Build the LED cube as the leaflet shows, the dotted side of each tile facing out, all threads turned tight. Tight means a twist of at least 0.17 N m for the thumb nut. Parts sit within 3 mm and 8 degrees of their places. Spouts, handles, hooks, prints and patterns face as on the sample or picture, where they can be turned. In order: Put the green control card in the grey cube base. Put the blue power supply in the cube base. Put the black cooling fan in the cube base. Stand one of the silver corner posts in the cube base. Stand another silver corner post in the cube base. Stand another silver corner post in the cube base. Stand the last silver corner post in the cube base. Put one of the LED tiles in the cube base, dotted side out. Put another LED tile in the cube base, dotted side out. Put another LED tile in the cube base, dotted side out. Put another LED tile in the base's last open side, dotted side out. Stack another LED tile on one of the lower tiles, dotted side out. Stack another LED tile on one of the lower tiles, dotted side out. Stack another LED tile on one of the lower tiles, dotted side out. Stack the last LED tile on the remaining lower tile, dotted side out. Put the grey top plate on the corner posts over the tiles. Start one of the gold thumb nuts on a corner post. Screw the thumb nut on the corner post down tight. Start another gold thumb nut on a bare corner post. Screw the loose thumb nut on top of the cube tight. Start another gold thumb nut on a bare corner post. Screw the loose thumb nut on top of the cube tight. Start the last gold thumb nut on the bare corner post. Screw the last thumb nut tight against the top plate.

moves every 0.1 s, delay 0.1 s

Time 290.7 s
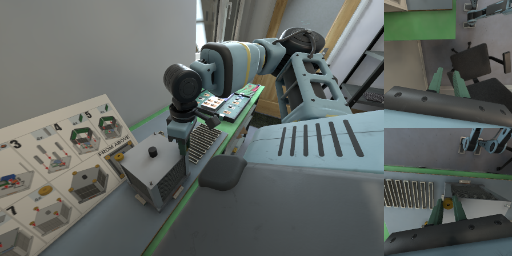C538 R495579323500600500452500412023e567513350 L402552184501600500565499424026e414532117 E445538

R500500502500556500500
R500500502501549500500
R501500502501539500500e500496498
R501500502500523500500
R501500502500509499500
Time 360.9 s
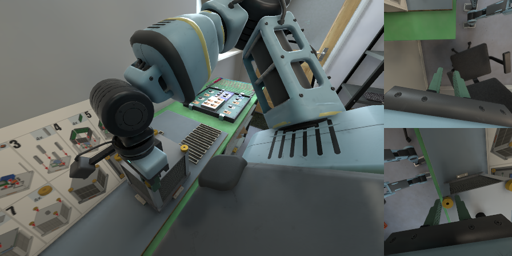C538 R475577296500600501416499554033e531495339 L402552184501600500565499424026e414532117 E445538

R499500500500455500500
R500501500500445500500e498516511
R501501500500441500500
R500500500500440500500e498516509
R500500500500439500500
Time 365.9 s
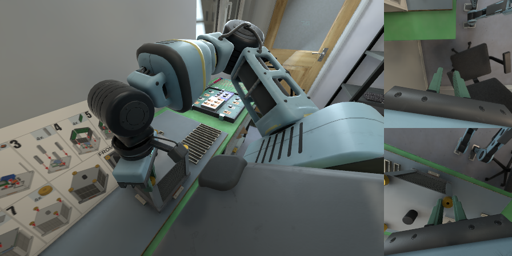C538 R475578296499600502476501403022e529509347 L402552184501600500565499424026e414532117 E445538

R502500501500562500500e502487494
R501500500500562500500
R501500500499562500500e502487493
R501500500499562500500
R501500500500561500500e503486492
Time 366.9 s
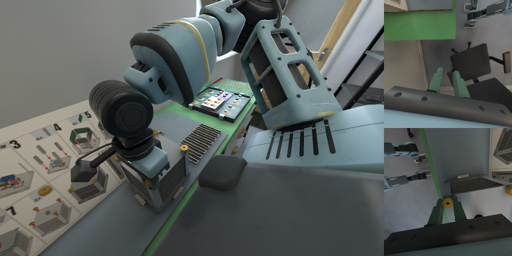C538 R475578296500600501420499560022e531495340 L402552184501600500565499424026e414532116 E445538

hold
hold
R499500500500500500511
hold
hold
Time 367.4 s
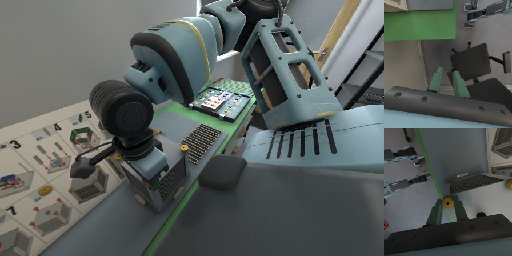C538 R475578296500600501421499562033e531495339 L402552184501600500565499424026e414532116 E445538

hold
R500500500500498500500
R500500500500485500500
R500500500500469500500
R500500500500455500500e499514509
R500500500500445500500
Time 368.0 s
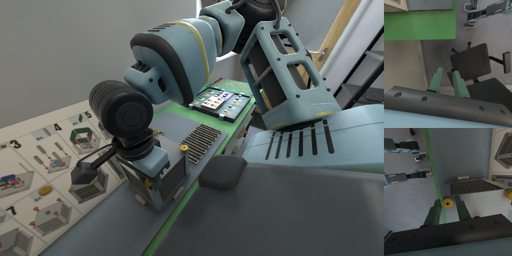C538 R475578296500600501406499535033e531498342 L402552184501600500565499424026e414532117 E445538

R501500500500441500500
R500500500500440500500e498515509
R500500500500439500500
R500500500500439500500e498515508
R500500500501439500500
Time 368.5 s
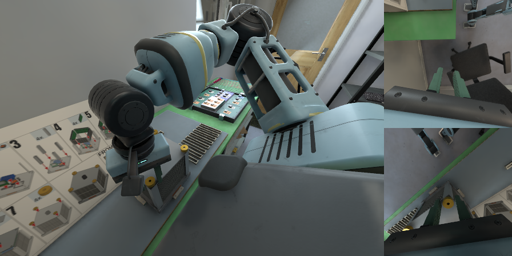C538 R475578296500600501426500432033e530506346 L402552184501600500565499424026e414532117 E445538

R500501500501439500500e497513506
R500500500500439499500
R501500501500440499500e498514506
R500500500500440500500
R500501500500439500500e498512505
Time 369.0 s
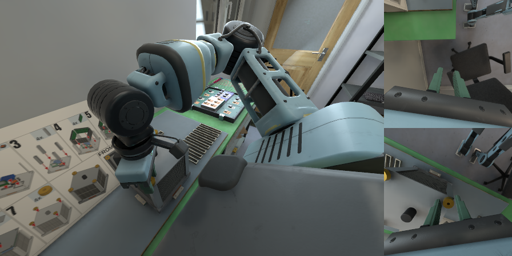C538 R475578296500600501528501404033e529513349 L402552184501600500565499424026e414532117 E445538

R500500500500439500500
R500500500500439500500e498512504
R500500500500439500500
R500500500500440500500e497511503
R500500500501440500500
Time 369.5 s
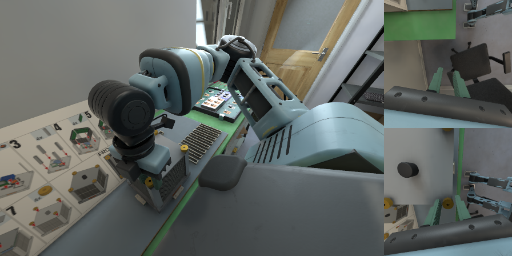C538 R475578296500600501599500484033e528518351 L402552184501600500565499424026e414532116 E445538

R500500500500439500500e498510503
R501500500500439500500
R500500500500439500500e498511503
R500500500500439500500
R500501500500440500500e498512503
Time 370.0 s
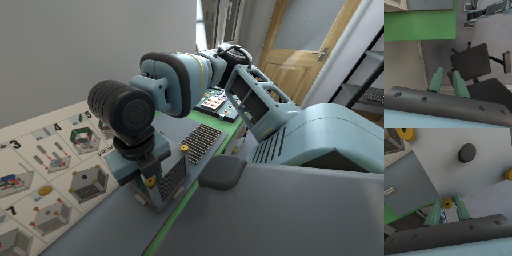C538 R475578296500600501557499582033e526524352 L402552184501600500565499424026e414532116 E445538

R500500500500440500500
R500500501500440500497e499509502
R500500500500447500500
R500500500500457500470e498507501
R500500500500474500500
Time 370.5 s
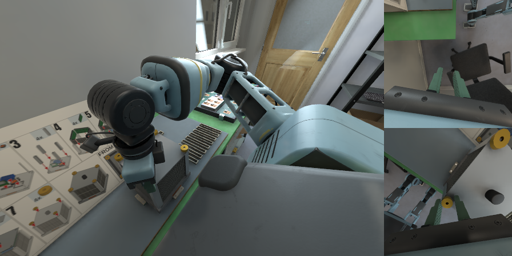C538 R475578295500600501459499591025e525528353 L402551184501600500565499424026e414532116 E445538

hold
hold
R500500501500502500500
R500500501500515500500
R500500501500531500500e502496500
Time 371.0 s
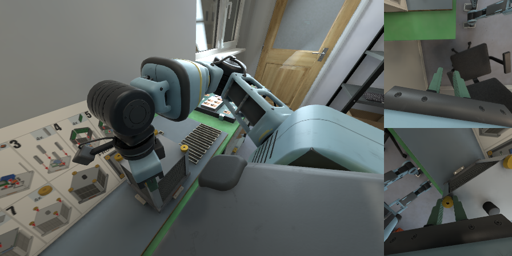C538 R475578296500600501447499585024e525528353 L402552184501600500565499424026e414532117 E445538

R500500501500546500500
R500500501500556500500e502494499
R500500501500561500500
R499500502500562500500e503492499
R499500502500562500500
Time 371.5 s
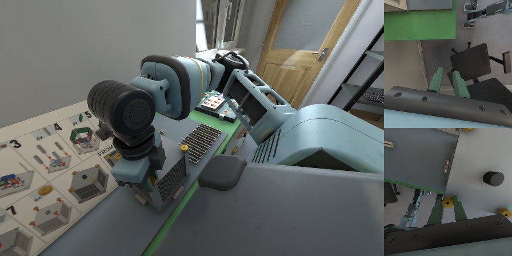C538 R475578295500600501535499594024e526524352 L402552184501600500565499424026e414532117 E445538

R500500502500562500500e503490498
R500500503500562500500
R500500503500562500500e503492498
R500500503501562500500
R501500503501563500500e502490497
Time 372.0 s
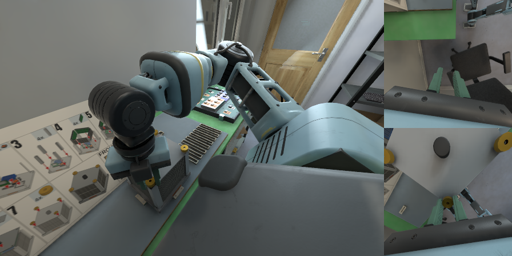C538 R475578295500600501600500509024e527519351 L402552184501600500565499424026e414532117 E445538

R501500503501563500500
R501500503500562499500e503490497
R502500503500562499500
R502500503500562499500e503489496
R501500501501562500500
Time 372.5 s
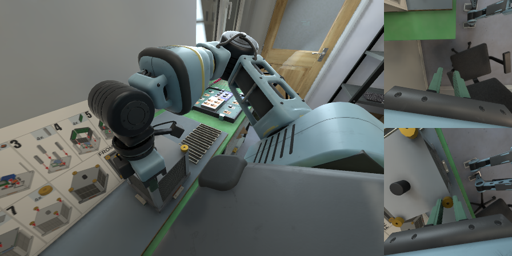C538 R475578296500600501551501414023e529513349 L402552184501600500565499424026e414532117 E445538

R500500501501562500500e501488495
R500500501500562500500
R500500501500561500500e502489495
R500500501500561500500
R500500502500562500500e503487494
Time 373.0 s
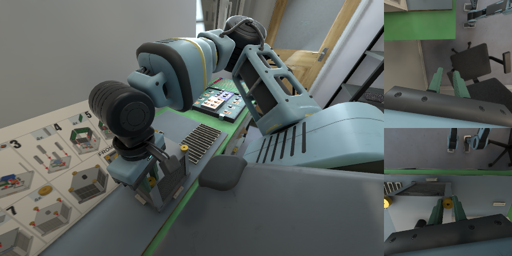C538 R475578295500600501445501416022e529506346 L402552184501600500565499424026e414532117 E445538

R500500502500562500500
R500500502500562500500e503487493
R500500502500562500500
R500500502500560500500e503485491
R500500502500553500500
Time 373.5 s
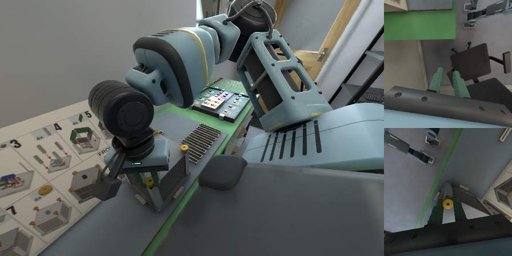C538 R475578295500600501401500513022e530499342 L402551184501600500565499424026e414532117 E445538

R501500502500544500500e502489493
R501500502501527500500
hold
hold
hold
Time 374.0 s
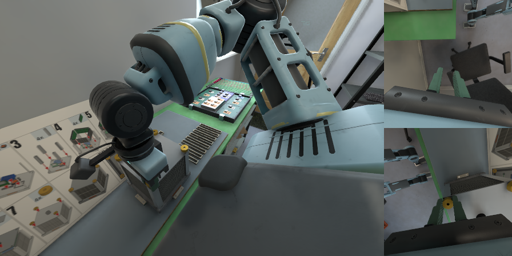C538 R475578295500600501421499561022e531496340 L402552184501600500565499424026e414532117 E445538

R501500502500501500511
hold
hold
hold
R500500499501492500500
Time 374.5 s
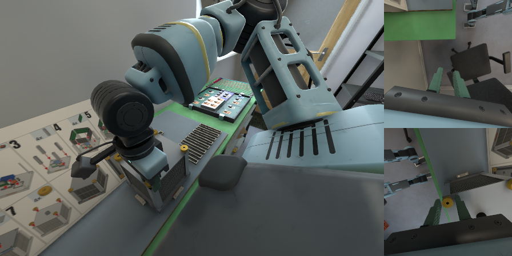C538 R475578296500600501421500561033e531496340 L402552184501600500565499424026e414532116 E445538

R500500500501477500500
R500500500500462500500e499512508
R500500500500450500500
R500501500500443500500
R500500500500440500500e498516510
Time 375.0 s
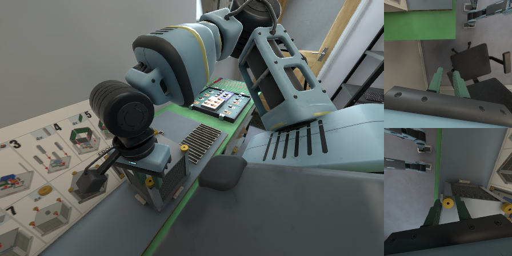C538 R475578296500600502400500504033e530501343 L402552184501600500565499424026e414532116 E445538

R500500500500439500500
R500500500500439500500e497515507
R500500500500439499500
R500500500500440499500e497514506
R500500500500440500500
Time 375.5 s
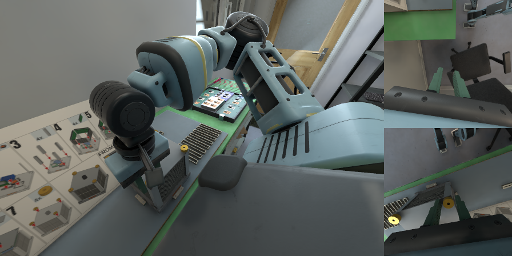C538 R475578296500600501453501412033e529509347 L402552184501600500565499424026e414532116 E445538

R500500500500439500500e498513506
R500500500500439500500
R500501500500439500500e497512504
R500500500501439500500
R500500500500439500500e498511504
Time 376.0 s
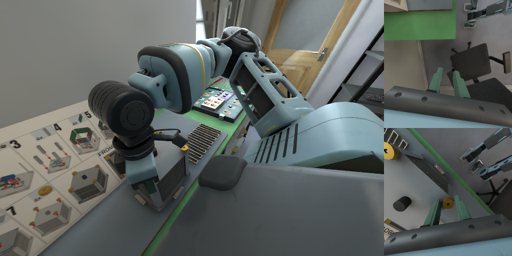C538 R475578296500600501559501419033e528515350 L402552184501600500565499424026e414532117 E445538

R500500500500439500500
R500500500500440500500e498512504
R500500500500440500500
R500501500500439500500e497512503
R500500500500439500500
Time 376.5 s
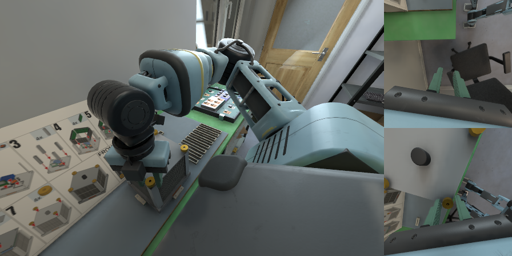C538 R475578296500600501598500517033e527520351 L402551184501600500565499424026e414532117 E445538

R500500500500439500500e497510502
R500500500500440500500
R500500500500440500500e498509502
R500500500500439501500
R500500500500439500500e498512503
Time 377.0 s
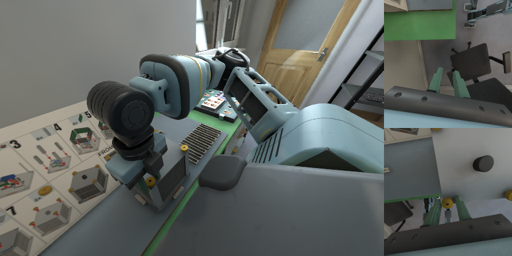C538 R475578295500600501527499596033e526525353 L402552184501600500565499424026e414532117 E445538

R500500500500443500497
R500501500500452500500
R500500500500466500469e498505500
R500500500500483500500
hold
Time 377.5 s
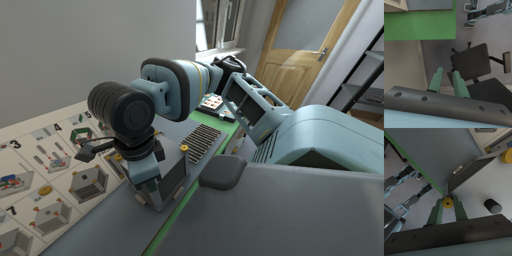C538 R475578295500600501446499584024e525529353 L402552184501600500565499424026e414532117 E445538

hold
R500500500500508500500
R500500500500523500500
R500500500500538500500e501495499
R500500500500550500500
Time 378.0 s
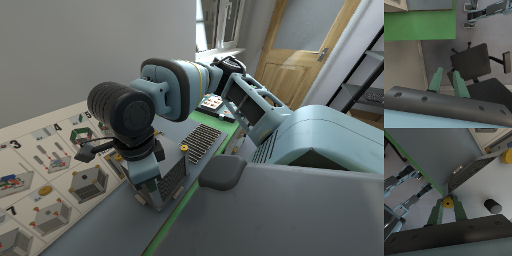C538 R475578295500600501465499594024e525527353 L402552184501600500565499424026e414532117 E445538

R499500500500558500500e503492500
R499500501500561500500
R499500501500561500500e501492498
R499500501500561500500
R500500501500561500500e502492498
